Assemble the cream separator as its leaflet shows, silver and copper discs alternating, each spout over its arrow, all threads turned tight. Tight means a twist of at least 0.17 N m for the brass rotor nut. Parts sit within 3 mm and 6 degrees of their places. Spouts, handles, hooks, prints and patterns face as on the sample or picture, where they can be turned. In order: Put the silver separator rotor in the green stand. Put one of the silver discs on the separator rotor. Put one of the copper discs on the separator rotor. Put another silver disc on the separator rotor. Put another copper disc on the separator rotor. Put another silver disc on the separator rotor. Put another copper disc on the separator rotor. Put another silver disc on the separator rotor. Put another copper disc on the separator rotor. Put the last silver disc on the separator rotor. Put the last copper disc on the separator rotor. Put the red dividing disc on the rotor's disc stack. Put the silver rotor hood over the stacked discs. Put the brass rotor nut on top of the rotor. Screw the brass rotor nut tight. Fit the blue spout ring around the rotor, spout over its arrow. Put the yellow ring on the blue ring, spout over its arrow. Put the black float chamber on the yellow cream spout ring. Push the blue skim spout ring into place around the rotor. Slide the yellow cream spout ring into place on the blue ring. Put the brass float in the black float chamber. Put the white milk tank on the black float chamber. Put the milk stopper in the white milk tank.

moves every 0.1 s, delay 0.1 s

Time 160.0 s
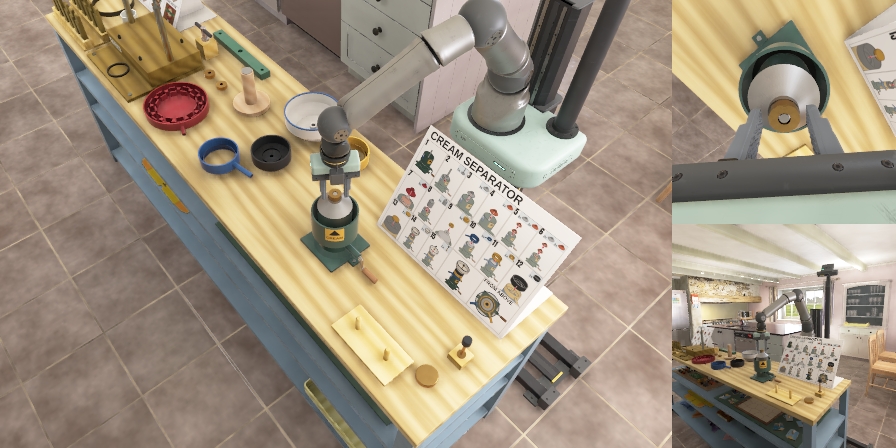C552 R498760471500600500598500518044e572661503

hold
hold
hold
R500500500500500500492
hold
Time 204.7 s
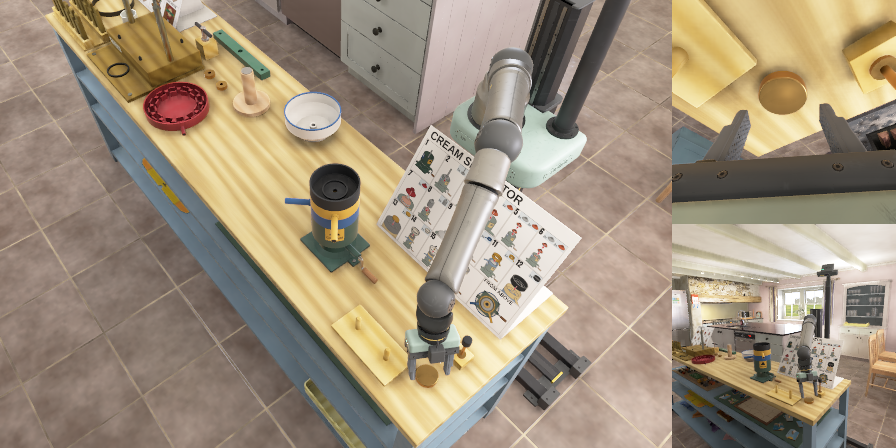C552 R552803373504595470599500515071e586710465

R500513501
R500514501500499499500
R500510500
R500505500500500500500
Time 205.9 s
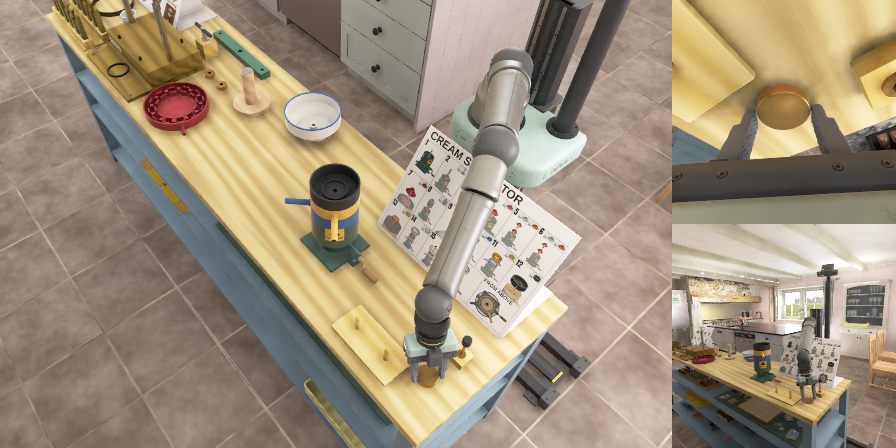C552 R552809373505595470599500515050e585714464

R500500500500500500492
hold
R500500500500500500492
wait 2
R500491501500500500490
R499479503
R495466509
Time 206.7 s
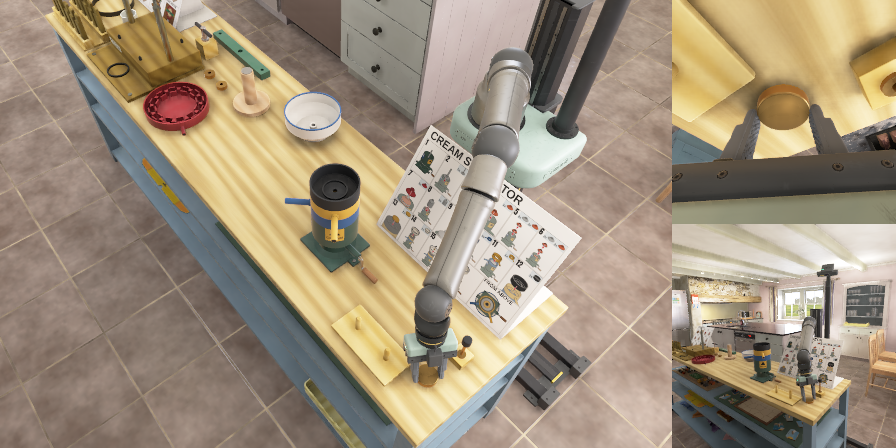C552 R552806374505595469599500515050e585710465

R490458517
R485455525
R483458530
R482462533
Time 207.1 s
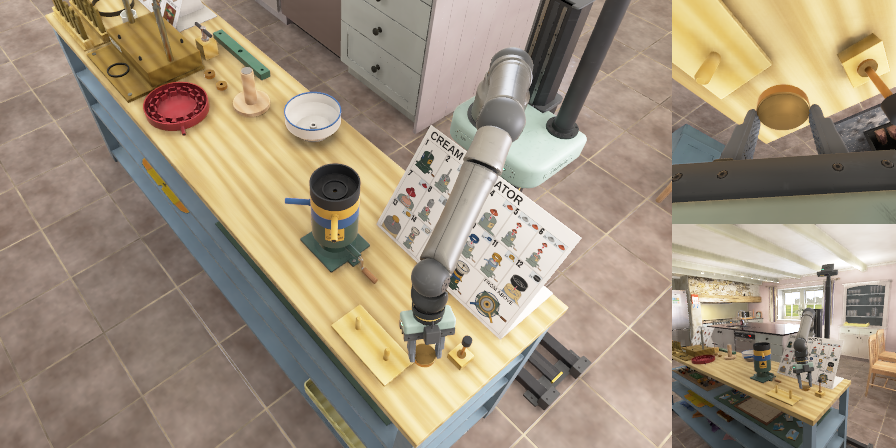C552 R547788382505595469599500515050e584690472

R481465535
R480466536
R479467537
R478469538
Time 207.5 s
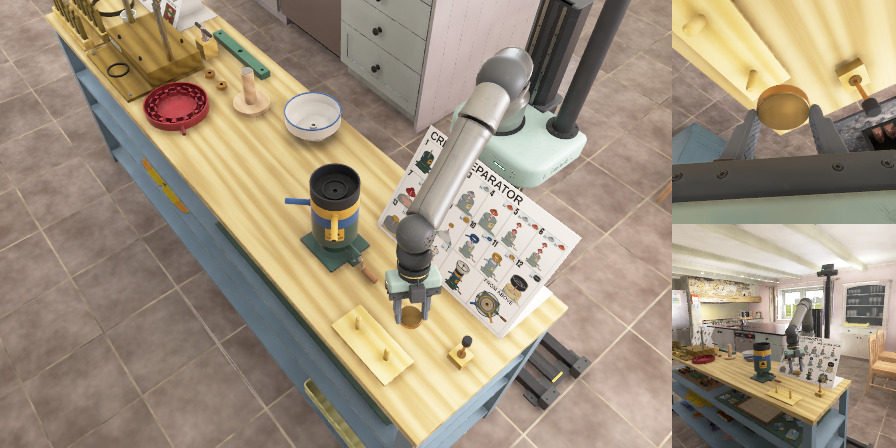C552 R539774396505595469599500515050e582677481

R478470539
R478471539
R478471539
R477472540
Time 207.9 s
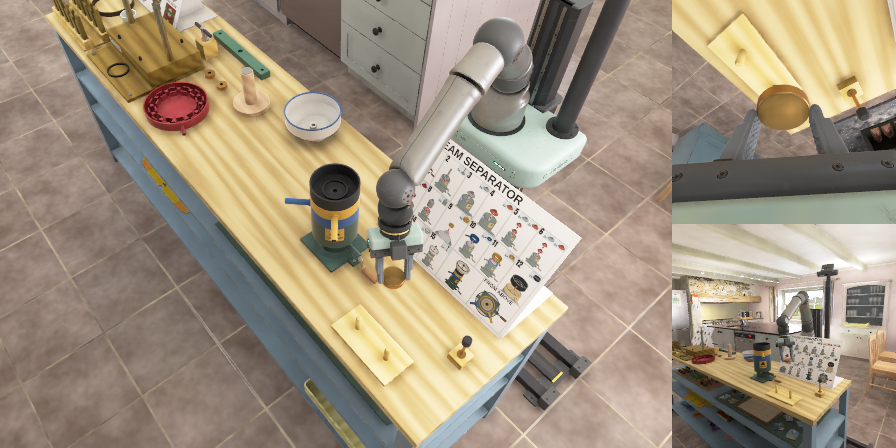C552 R528758416505595469599500515050e579662496

R477473541
R477474541
R477475541
R476477542
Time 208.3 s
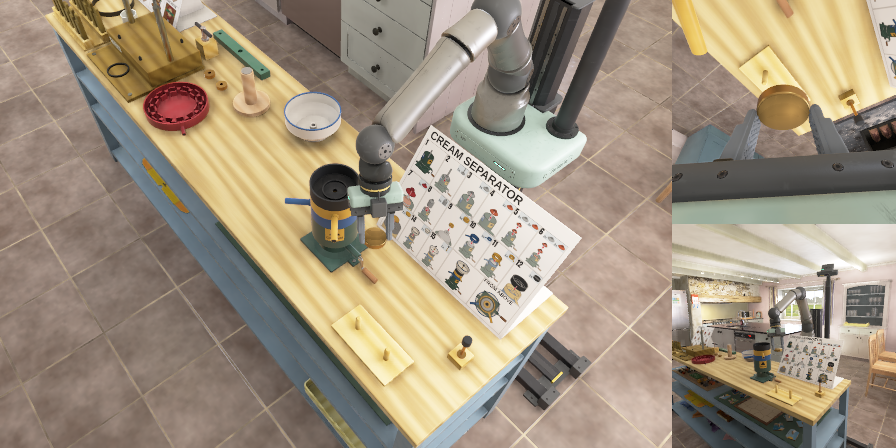C552 R518746434505595469599500515050e578654508

R476479543
R475482544
R475487545
R475500544
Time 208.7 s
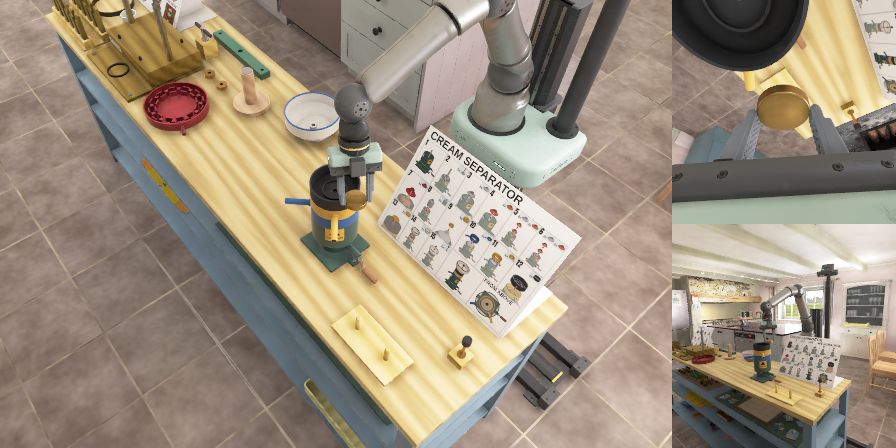C552 R508738451505595469599500515050e577651515

R477512540
R484523527
R493528514
R498523505
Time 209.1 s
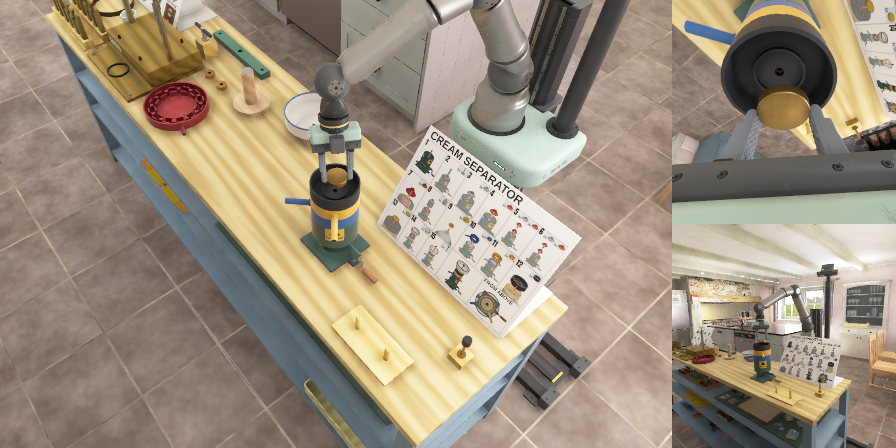C552 R499742468505595469599500515050e572651520

R499514501
R500506500
hold
R500499500
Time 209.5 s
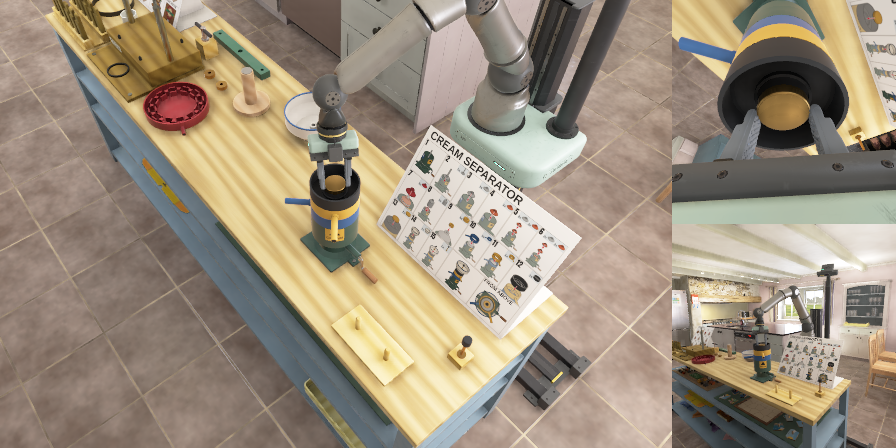C552 R498750469505595470599500515050e569653519

hold
hold
hold
R500504499
R500508499
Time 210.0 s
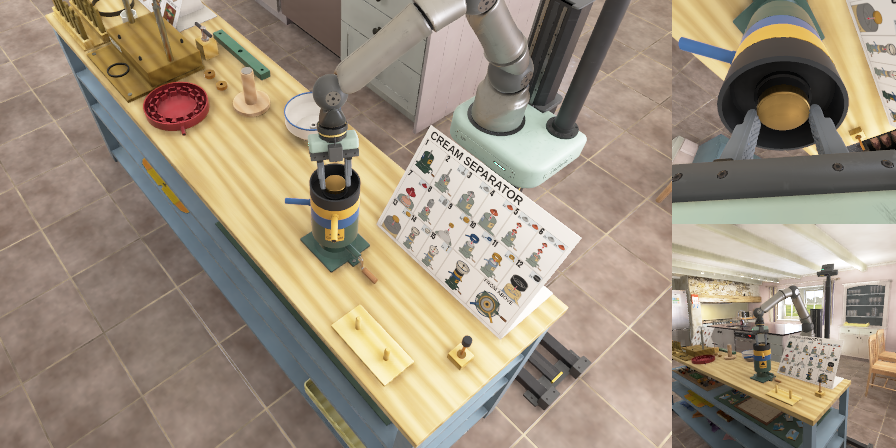C552 R498750469505595470599500515050e569653519

R500508500
R500506501
R500504500
hold
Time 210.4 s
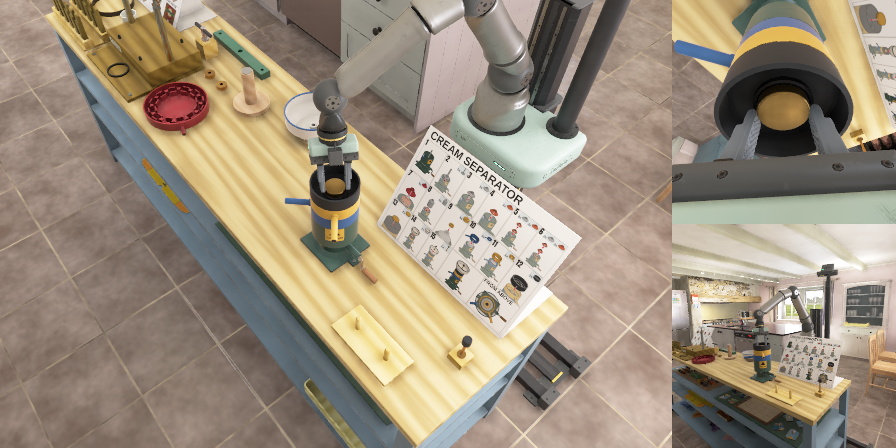C552 R498753469505595470599500515050e568654518

hold
hold
R500500500500500500515
hold
hold
